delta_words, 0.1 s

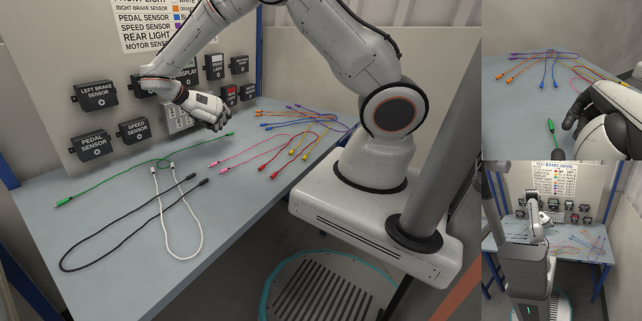R -119 354 865, 0 86 51, 100 0 0, 20, tips 24 38 155, 24 96 157, 9 62 105, -14 57 94, -30 55 84. Base. Camera 422, -1 52 86, 100 2 0

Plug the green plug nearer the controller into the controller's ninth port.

R right 36 down 16 away 35 cw 9 open 1t500500500i500500500m500500500r500501500l500500500 B500500500
